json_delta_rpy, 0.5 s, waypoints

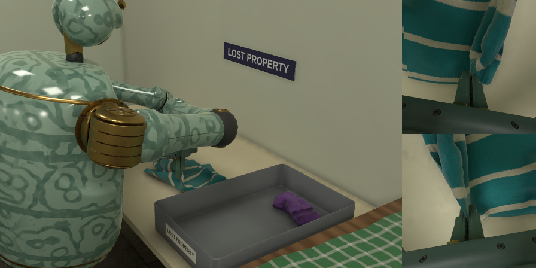R 435 118 55, 1 -1 -100, 100 0 1, 3. L 447 261 54, 0 1 -100, -100 0 0, 2. Base. Camera -215 -983 704, 51 77 -37, 84 -55 1

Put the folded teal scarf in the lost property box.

{"right": {"position": {"x": 3.4, "y": -8.7, "z": -29.3}, "rotation": {"roll": 0.1, "pitch": -0.1, "yaw": 0.0}, "grip": 0.00}, "left": {"position": {"x": -13.9, "y": -9.3, "z": -31.1}, "rotation": {"roll": -0.1, "pitch": -1.2, "yaw": 0.4}, "grip": 0.52}, "base": {"forward": 0.0, "left": 0.1, "turn_left": 0.0}}
